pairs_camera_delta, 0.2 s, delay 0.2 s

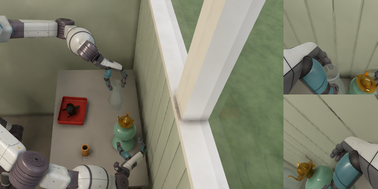R -66 262 1577, -28 -61 74, 96 -13 26, 96, tips 22 0 153, 30 116 155, 6 116 154. L -136 -49 1591, 10 88 46, -88 30 -37, 47, tips 22 -22 153, 29 -90 155, 5 -89 154. Base. Camera 2292, 10 -64 -76

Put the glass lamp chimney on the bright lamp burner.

R: position x=-1 y=+0 z=+0 grip=+1 thumb thumb_x=+0 thumb_y=+0 thumb_z=+0 index index_x=+0 index_y=+0 index_z=+0 middle middle_x=+0 middle_y=+0 middle_z=+0 | L: position x=+21 y=-42 z=-90 rotation rx=-0.5 ry=+2.7 rz=+3.3 grip=-15 thumb thumb_x=+1 thumb_y=-15 thumb_z=-2 index index_x=+0 index_y=+10 index_z=-2 middle middle_x=+0 middle_y=+5 middle_z=-1 | base forward=+0 left=+0 turn_left=+0.0
